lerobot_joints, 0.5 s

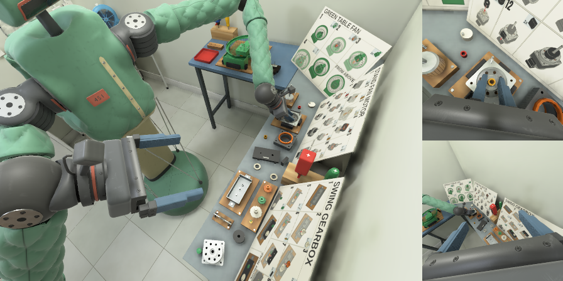R joints 59 34 -27 123 -100 78 6, 694 -61 524, 38 79 -48, 90 -43 0, 110. L joints 69 78 -98 123 -150 72 101, 640 521 37, 47 38 -80, 63 -78 0, 24. Torso joints 706. Camera 880 -112 824, -49 32 -81, 73 65 -18
{"right_j1.pos": 59.0, "right_j2.pos": 33.9, "right_j3.pos": -27.1, "right_j4.pos": 123.0, "right_j5.pos": -99.7, "right_j6.pos": 78.3, "right_j7.pos": 5.7, "right_grip.pos": 100, "left_j1.pos": 69.4, "left_j2.pos": 78.3, "left_j3.pos": -98.2, "left_j4.pos": 123.0, "left_j5.pos": -149.6, "left_j6.pos": 72.0, "left_j7.pos": 101.2, "left_grip.pos": 22, "t1.pos": 705.9}

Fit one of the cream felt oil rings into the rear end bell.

{"right_j1.pos": 58.9, "right_j2.pos": 33.9, "right_j3.pos": -27.1, "right_j4.pos": 123.0, "right_j5.pos": -99.7, "right_j6.pos": 78.3, "right_j7.pos": 5.7, "right_grip.pos": 100, "left_j1.pos": 70.8, "left_j2.pos": 78.4, "left_j3.pos": -96.4, "left_j4.pos": 125.5, "left_j5.pos": -147.5, "left_j6.pos": 74.6, "left_j7.pos": 99.5, "left_grip.pos": 22, "t1.pos": 705.9}
